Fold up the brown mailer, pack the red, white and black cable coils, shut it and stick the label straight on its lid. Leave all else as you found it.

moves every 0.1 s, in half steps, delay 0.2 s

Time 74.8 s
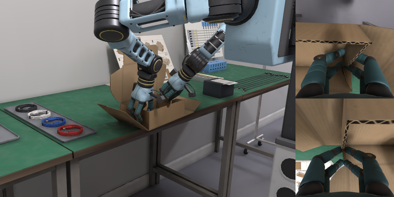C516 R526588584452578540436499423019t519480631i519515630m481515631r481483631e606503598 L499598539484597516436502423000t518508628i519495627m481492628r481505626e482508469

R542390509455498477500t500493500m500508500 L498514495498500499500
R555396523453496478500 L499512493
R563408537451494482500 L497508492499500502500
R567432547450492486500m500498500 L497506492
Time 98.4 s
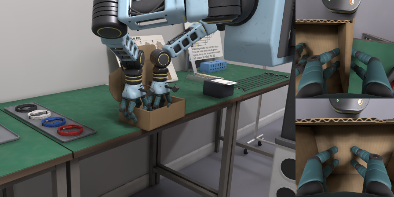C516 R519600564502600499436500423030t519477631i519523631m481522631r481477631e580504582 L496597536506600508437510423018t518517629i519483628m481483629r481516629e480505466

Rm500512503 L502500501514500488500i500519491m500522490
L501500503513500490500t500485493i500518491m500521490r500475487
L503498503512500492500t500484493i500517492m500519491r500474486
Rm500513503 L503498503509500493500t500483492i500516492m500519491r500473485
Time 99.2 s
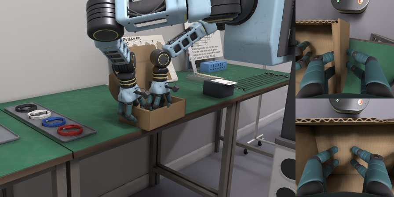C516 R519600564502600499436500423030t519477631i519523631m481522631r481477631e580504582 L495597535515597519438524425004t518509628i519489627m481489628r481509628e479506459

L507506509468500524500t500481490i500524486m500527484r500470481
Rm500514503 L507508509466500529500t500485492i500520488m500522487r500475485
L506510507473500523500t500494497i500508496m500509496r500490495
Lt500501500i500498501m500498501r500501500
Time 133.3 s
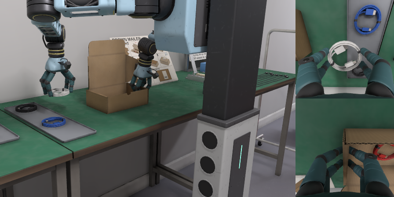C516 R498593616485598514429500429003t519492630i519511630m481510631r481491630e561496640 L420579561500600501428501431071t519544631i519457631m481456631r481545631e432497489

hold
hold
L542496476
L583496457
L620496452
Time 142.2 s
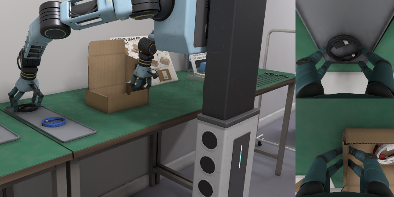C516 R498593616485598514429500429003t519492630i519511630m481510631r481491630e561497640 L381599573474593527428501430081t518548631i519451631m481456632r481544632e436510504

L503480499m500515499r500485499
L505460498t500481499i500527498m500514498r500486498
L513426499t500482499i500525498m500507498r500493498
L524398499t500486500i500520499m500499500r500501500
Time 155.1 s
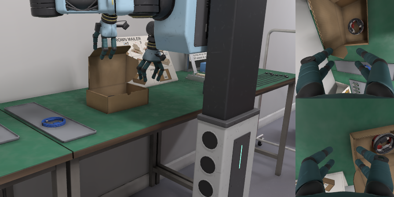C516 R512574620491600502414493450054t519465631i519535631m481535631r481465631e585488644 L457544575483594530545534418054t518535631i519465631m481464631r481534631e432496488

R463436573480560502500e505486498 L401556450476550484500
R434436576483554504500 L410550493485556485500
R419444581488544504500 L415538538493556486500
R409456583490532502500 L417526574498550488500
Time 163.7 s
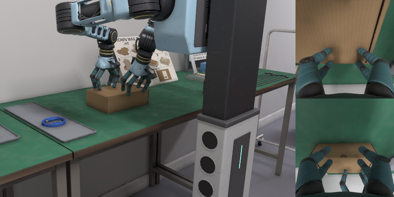C516 R493581579475593528427500432064t519460631i519540631m481541631r481460631e531484619 L460583599493599508426500432061t519538631i519462631m481462631r481538631e443509524

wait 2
R533492529492518499500t500512500i500488500m500488500r500512500 L501486498t500502501i500498500m500497500r500503500e496486498
R562484554486534496500 L500468496
R560484553488532497500t500512500i500488500m500488500r500512500e575520575 L499466497t499503500
R541490532t500512500i500488500m500488500r500512500e571566569
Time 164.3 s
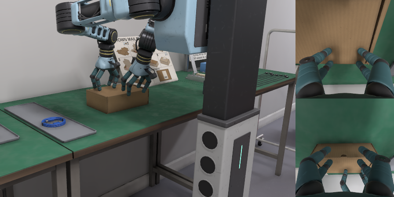C516 R495580581476593527424499435055t519465631i519536631m481536631r481464631e535483623 L459582599493599508426500432062t519539631i519461631m481461631r481539631e442508524

Rt500505500i500494500m500494500r500505500e563608552
R507500503501504498500t500506499i500489498m500489498r500510498e558624537
Rt500504500i500495500m500495500r500504500e559630525
Ri500496500m500496500r500504500e560628512
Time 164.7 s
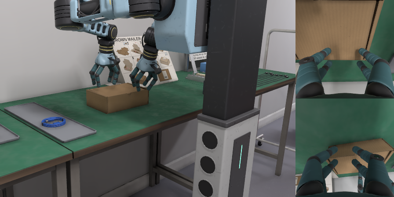C516 R501578586480595525417497444031t519477631i519524631m481524631r481476631e546496633 L459579599493599508426500432065t518541631i519460631m481460631r481540631e441506523

Rt500507498i500489497m500490497r500510497e559626499
Rt500501500i500499500m500499500r500501500e559622488
R511500511500506500500r500500501e562602487 L500496496t500492500i500508500m500509500r500492500
R540494538494524500500e581556508 L493492486501500503500t500488500i500512500m500512500r500488500
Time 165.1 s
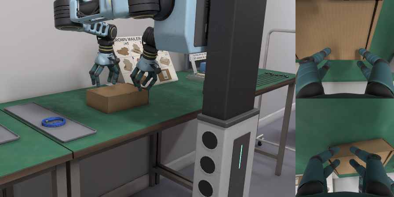C516 R501578586481595525417498445015t519484630i519515630m481515629r481484629e555516634 L459579599493599508426500432065t518541631i519460631m481460631r481540631e441506523

R572488567486542496500t500498501i500503501 L484486476503500503500t500488500i500512500m500512500r500488500
R594484587483554495500 L481482468505500504500t500488500i500512500m500512500r500488500
R603482595482560492500 L480480466505500504500t500488500i500512500m500512500r500488500
R606484598480564490500 L478480465505500504500t500497499i500505499m500505499r500494499
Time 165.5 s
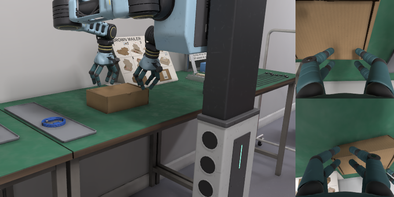C516 R508577593485596523410496457021t519481631i519518631m481518631r481481631e571522637 L457578597492599509426500432043t518529631i519470631m481470631r481530631e439505520

R606484598479568487500 L475480466t500499500i500501500m500501500r500498500
R606486600479570487500 L476480464503500503500t500497499i500504499m500504499r500495499
R606488600479570489500 L479482467503500503500t500490497i500513496m500513496r500487496
R606490600482566492500 L486488477t500499500i500501500m500501500r500499500
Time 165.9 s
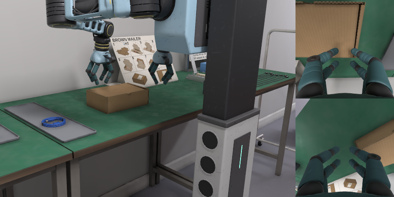C516 R525575608497599514400498491022t519481631i519519631m481519631r481481631e595515640 L454574592490599512426500432030t518523631i519477631m481477631r481522631e436503513

R610490595486564496500 Lt500496499i500507498m500507498r500492498
R615490589491560501500 Lt500503501i500498501m500498501r500502501
R623492579494558504500 L499498497t500496499i500507498m500507498r500493498
R629492569497554507500 Lt500502502i500496502m500497502r500505502
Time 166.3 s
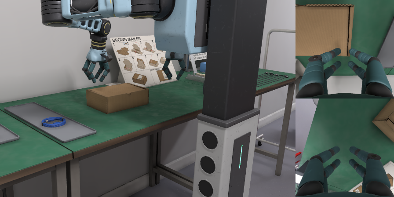C516 R542573624504600503404503528022t519481631i519519631m481519631r481481631e617504635 L451573588489598513426500432018t518517630i519484629m481484629r481515630e435503510

R634494558501550509500 Li500496502
R638494549504544510500 Lm500495502r500506502
R642496539507536514500
R644500528517530522500e566400367
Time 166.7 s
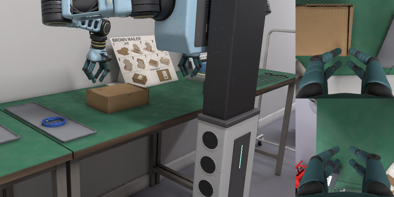C516 R563573635500600501416500555022t519481631i519519631m481519631r481481631e635487621 L451572589489599513426500432020t518519631i519483631m481483631r481517631e435502510

R648502514526524530500e556402345
R649504497536520539500e540408330
R640506482542516544500e521420340
R617508473542512546500e487416410
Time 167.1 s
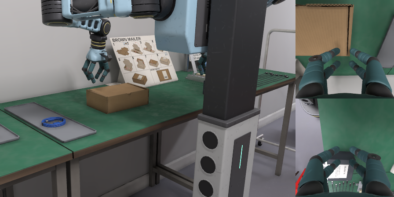C516 R586573640488599510427484567022t519481631i519519631m481519631r481481631e645471598 L451573589489599513426500432022t518519632i519481631m481481631r481519631e435502510

R606510484545510538500
R602512490544510534500
R598520489546508536500
R587528478546504541500
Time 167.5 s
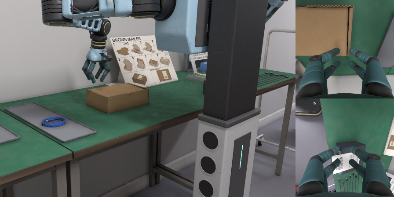C516 R604575638467588533440453564022t519481631i519519631m481519631r481481631e641458592 L451572588488598513426500432022t518519632i519481631m481481631r481519631e435502510

R574530472542502539500
R555526473534500532500
R532516481522500520500
hold
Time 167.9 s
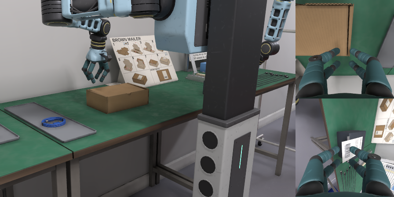C516 R618579636451569554454427551022t519481631i519519631m481519631r481481631e644467598 L451572589488599513426500432022t518519632i519481631m481481631r481519631e435502510

R502502496
hold
hold
hold
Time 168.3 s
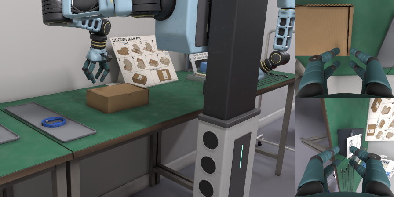C516 R620581635447562558459421546022t519481631i519519631m481519631r481481631e645471599 L451573589489599513426500432022t518519632i519481631m481481631r481519631e435502510

hold
hold
R500498496
R498498495
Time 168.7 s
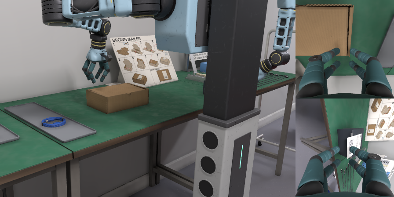C516 R620581635447562558459421546022t519481631i519519631m481519631r481481631e645471599 L451573589488599513426500432022t518519632i519481631m481481631r481519631e435502510

hold
hold
hold
R479512519501498498500
R460526540t500501500i500499500r500501500
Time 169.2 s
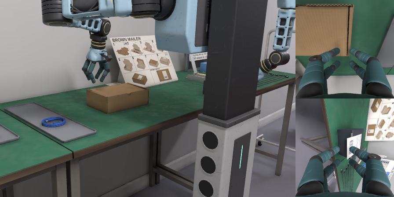C516 R620581634447562558459421546022t519481631i519519631m481519631r481481631e645471598 L451572588488599513426500432022t518519632i519481631m481481631r481519631e435502510

R453526545t500506498i500491497m500492498r500509497
R460518540t500505500i500495500m500496501r500505500
R472508525t500505500i500496500r500504500
R484502513t500503501i500498501m500497501r500503501
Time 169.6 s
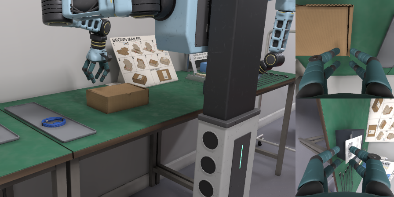C516 R614585641447562558458421545013t519485630i519514630m481515630r481486630e645474601 L451573589488599513426500432022t518519632i519481631m481481631r481519631e435502510

R491498505t500504500i500496500m500495500r500504500
R497498501t500505500i500496500m500494500r500504500
Rt500505500i500496500m500495500r500505500
Rt500505500i500496500m500495500r500504500
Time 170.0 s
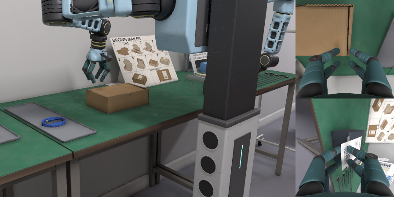C516 R612585643447562558458422545007t519488631i519512631m481512631r481489631e645475601 L451572588488599513426500432022t518519632i519481631m481481631r481519631e435502510

Rt500505500i500496500m500499500r500505500
Rt500504498i500494498m500492497r500506498
Rt500511494i500482491m500480490r500517491
Rt500518489i500472482m500470481r500526483
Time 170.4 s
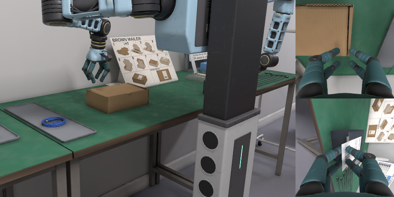C516 R612585643447562558458421545001t519492632i519510632m481510632r481492631e645475601 L451572588488598513426500432022t518519632i519481631m481481631r481519631e435502510

Rt500519489i500470481m500468479r500527482
R502502496500500500500t500517490
R506498490i500472482m500470480
R513488484
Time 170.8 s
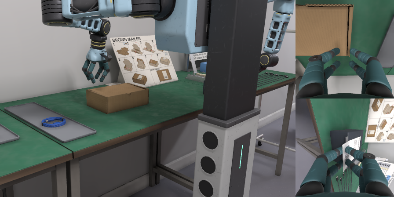C516 R612584643447561558458421545000t519495630i519507630m481507630r481495630e645475601 L451573588489599513426500432022t518519632i519481631m481481631r481519631e435502510

R521466476m500471481
R526442470r500524484
R519424475
R504420491
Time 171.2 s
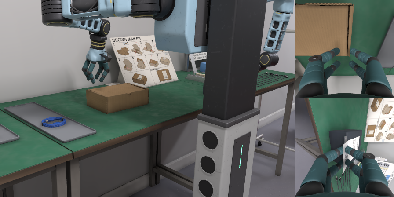C516 R613582642447562558458421545000t519496629i519507630m481506630r481496629e645471599 L451573589489599513426500432022t518519632i519481631m481481631r481519631e435502510

R492422503
R487428510
R491448507
hold
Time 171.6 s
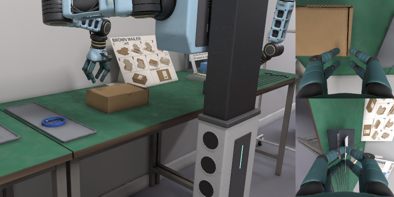C516 R614570640447562558458422546000t519496629i519507630m481506630r481496629e641459594 L451572588488599513426500432022t518519632i519481631m481481631r481519631e436502510

R499486497
hold
hold
Rt499514492i500473482r500523485 L499500497
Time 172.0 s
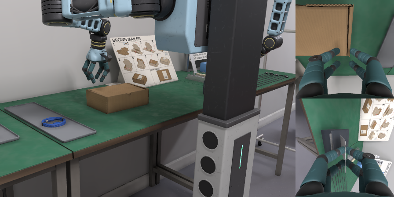C516 R613565641447562558458421545000t519496629i519507630m481506630r481496629e639456593 L451572588488599513426500432022t518519632i519481631m481481631r481519631e435502510

Re506504485
Re516510461
Re523516438
Re525522428
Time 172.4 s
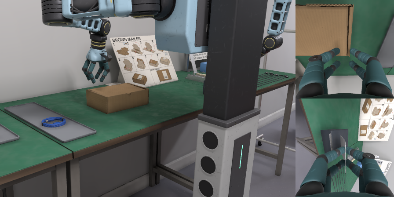C516 R613564641447562558458421545000t519496629i519506630m481506630r481496629e640456591 L451573589489599513426500432022t518519632i519481631m481481631r481519631e435502510

Re524526426
R478492512
R442482536
R406478554
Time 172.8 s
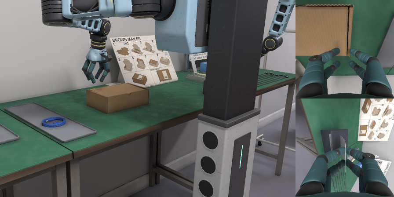C516 R613564641447562558458421545000t519496629i519506630m481506630r481496629e644460580 L451572588488599513426500432022t518519632i519481631m481481631r481519631e435502510

R387480563
R376486563502500501500
R373490560
R370492557503498503500i500473481m500471480e541694469
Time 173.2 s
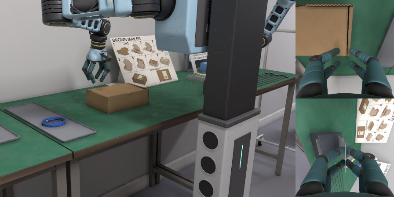C516 R597562651447562558458421545000t519496629i519506630m481506630r481496629e647467578 L451573589489599513426500432022t518519632i519481631m481481631r481519631e435502510

R366492552e521700502
R363494547503498503500e502672542
R360494544e485634583
R359494532504500502500e472604603
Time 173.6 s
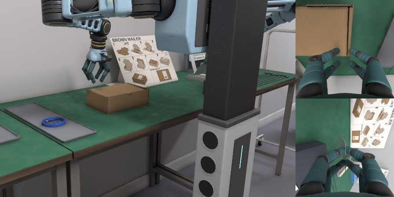C516 R578562659446560558459420544000t518496629i519506630m481506630r481496629e652497576 L451572588488598513426500432022t518519632i519481631m481481631r481519631e435503510

R358494519504500502500e463574619
R358494502504500502500e455542633
R360494487504500502500t500514493e443488663
R364496474504500502500e418432691
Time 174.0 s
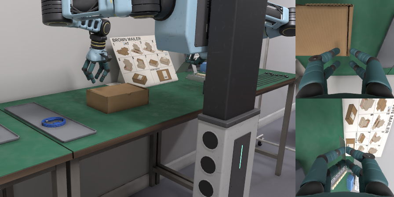C516 R556561665445559559460419543000t518496629i519506630m481506630r481496629e647512594 L451573589488599513426500432022t518519632i519481631m481481631r481519631e435502510

R366498457504500502500e384398701
R368500443503498503500e349394686
R369498430e330422654 Le500498500
R377498416502498505500e326460616 Le500500500
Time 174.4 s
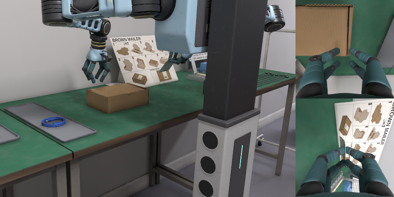C516 R534561661446558561460419542000t519496629i519506629m481506630r481496629e632499625 L451572589488598513426500432022t518519632i519481631m481481631r481519631e435502510

R384500400502498505500e335502583
R395500387502500505500e345534559
R407502379502500505500e345546540
R416504374502500505500e341550523
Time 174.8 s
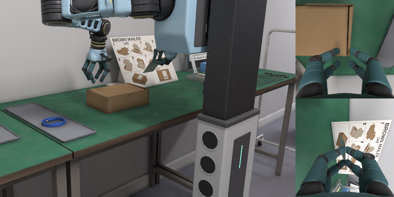C516 R514561649444556562461417540000t519496629i519506629m481506630r481496629e605496641 L451573588488599513426500432022t518519632i519481631m481481631r481519631e435502510

R420504374e337548506
R420506374e337546491
R421506376501498503500e343550472
R421510376e349550457
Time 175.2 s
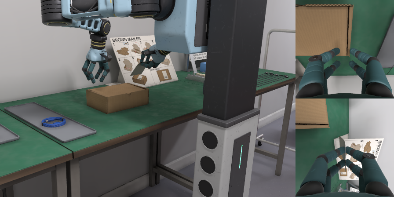C516 R500562630443554562463416539000t519496629i519506629m481506630r481496629e579504644 L451573588488599513426500432022t518519632i519481631m481481631r481519631e435502510

R423512377e360554442
R429514384e375548435
R440512399e394532437
R459510427e426518450
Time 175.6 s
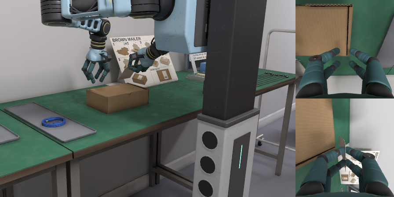C516 R487564611443553563464415538000t519496629i519506629m481506630r481496629e556512636 L451573588488599513426500432022t518519632i519481631m481481631r481519631e435502510

R476504458
R492502482t500513493i500473481m500470479r499522486
hold
hold
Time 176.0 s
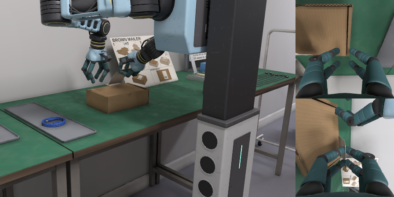C516 R480565599443553563464415538000t519496629i519506629m481506630r481496629e546514629 L451573588489599513426500432022t518519632i519481631m481481631r481519631e435502509

hold
hold
hold
hold
R504498502
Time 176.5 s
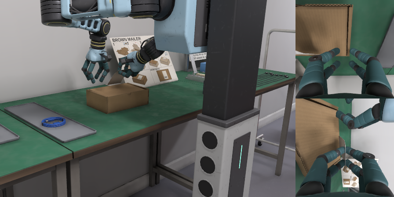C516 R480565599442553562464415538000t519496629i519506629m481506630r481496629e546514629 L451573588489599513426500432022t518519632i519481631m481481631r481519631e435502509

hold
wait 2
R503502499
R503508499
R506516496500502500500
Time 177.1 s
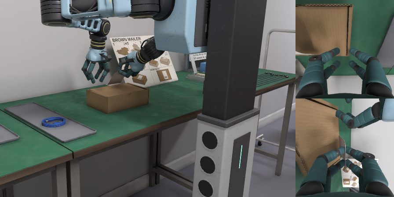C516 R480565599442553562464415538000t519496629i519506629m481506630r481496629e547514630 L451573588489599513426500432022t518519632i519481631m481481631r481519631e435502509

R512528492
R518542484 L507500505498500499500
R522554479 L527506533490498492500
R526562474e496534479 L555512566483498484500
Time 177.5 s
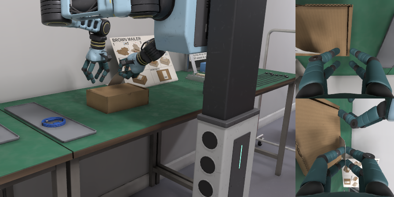C516 R481568599443553563464415539000t519496629i519506629m481506630r481496629e546517628 L451573588489599513426500432022t518519632i519481631m481481631r481519631e435502510

R524558478e495530481 L582518590481498483500
R520548484 L595524596488500488500
R514532488 L590536585
R508516492 L576546566
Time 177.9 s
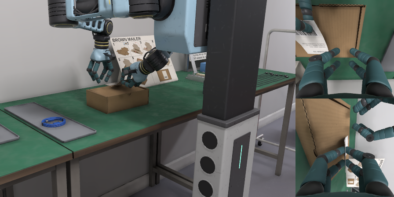C516 R485578595443553563464415539000t519496629i519506629m481506630r481496629e546522625 L459575598496600504427500432022t518519632i519481631m481481631r481519631e443505526

L552546541
L529538519
L517530501e511510509
Rt500510495i499478486m499477485r499518490 L513522490
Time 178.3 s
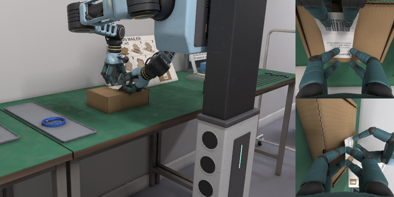C516 R486581594443553563464415539000t519496629i519506629m481506630r481496629e546524624 L471582609497600502427499432022t518519632i519481631m481481631r481519631e451510536

Rt500503499i500492496m500492496r500506497
Rt500499500i500501500m500501500r500499500 L511518489t501499500
Rt500497500i500503500m500503500r500497500
Rt500495500i500505500m500505500r500495500
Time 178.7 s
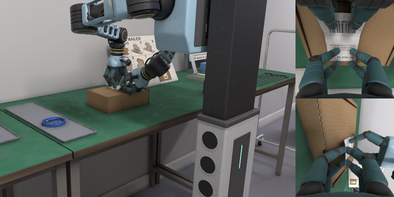C516 R486581594443553563464415539000t519495629i519507630m481506630r481495629e546523624 L472583609497600503427500432022t517520631i519482631m481481631r481519631e451509536

Rt500490500i500510500m500510500r500490500 Lt502500501i500498501
Rt500490501i500508501m500508501r500489501
Rt500490501r500490501
Rt500493501i500502501r500492501
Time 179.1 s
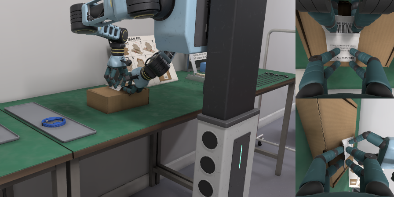C516 R486581594443553563464415539010t519487630i519513630m481513630r481488630e546523624 L472583608497600503427499432021t518519631i519482630m481481631r481519631e451510536

Rt500494501r500493501 Li500497501
Rt500496501m500498500r500496501 Lt501501501m500499500
Rt500504499i500492497m500491497r500506498
Rt500512496i500484494m500483493r500515495 Li500497502m500499501
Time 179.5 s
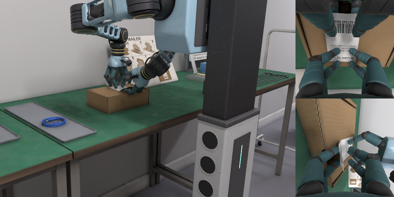C516 R486580594443553563464415539020t519481630i519517631m481516631r481483630e546523624 L472583608497600503427500432020t519518631i519482630m481481631r481519631e451510536

Rt500517494i500477489m500477488r500523490 Lt501502502i500496502m500499501
Rt500498502i500506502m500508502r500496502
R503496497500494500500t500489504i500517505m500518505r500488503
R506494496500486500500t500487504i500520505m500521505r500485503 Lt501503501
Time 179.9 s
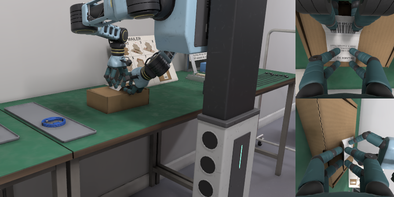C516 R486581594443553562464415539000t519491627i519504626m481504627r481490629e546523624 L472583608497600503427500432020t519518631i519482631m481481631r481519631e451510536

R508494497500476500500t500489502i500511502m500511502r500487501
R509496495500472500500t500492501i500503501m500503500r500490501 Li500495502m500498500
R512498492500472500500
R515498491500476500500i500499500
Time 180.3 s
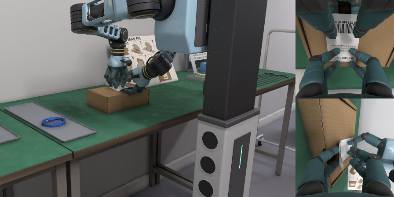C516 R486580594438553558461415536026t519480632i519521631m481522631r481480631e548521627 L472583608497600503427500432020t519518631i519482631m481482631r481519631e451510536

R515498489500484500500t500502499i500498499m500498499r500498500e506484511 Lt501503502i500494502
R517500485t500507498i500492498m500493498r500507498 Lt501504502
R518500484t500512496i500486495m500486495r500515494
R521498481t500514496i500482493m500482494r500520492
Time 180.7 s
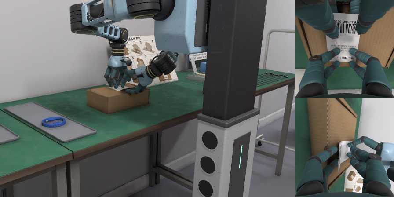C516 R487579593431553550457415531027t519477631i519520631m481520631r481478632e549518630 L472583608497600503427500432020t519518631i519482631m481480631r481519631e451510536

R523496475t500498501i500506501m500505502r500499499 Li500493502
R527494472 Lt500504501
R523494477r500494500 Lm500501500
R518496482 Lt499505501
